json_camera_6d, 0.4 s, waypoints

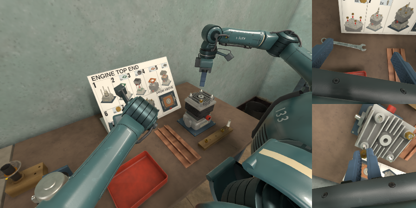R 216 -98 670, 2 81 58, -29 56 -77, 12. L -86 63 502, -25 20 95, 92 -25 30, 110. Base. Camera 525, -2 -81 -58
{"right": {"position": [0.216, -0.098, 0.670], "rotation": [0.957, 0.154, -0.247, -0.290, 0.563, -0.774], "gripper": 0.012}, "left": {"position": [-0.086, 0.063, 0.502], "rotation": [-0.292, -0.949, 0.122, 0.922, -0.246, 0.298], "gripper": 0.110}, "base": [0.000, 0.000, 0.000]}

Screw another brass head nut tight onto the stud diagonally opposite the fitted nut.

{"right": {"position": [0.216, -0.089, 0.675], "rotation": [0.956, 0.155, -0.248, -0.292, 0.563, -0.774], "gripper": 0.008}, "left": {"position": [-0.086, 0.063, 0.502], "rotation": [-0.292, -0.949, 0.122, 0.922, -0.246, 0.298], "gripper": 0.110}, "base": [0.000, 0.000, 0.000]}
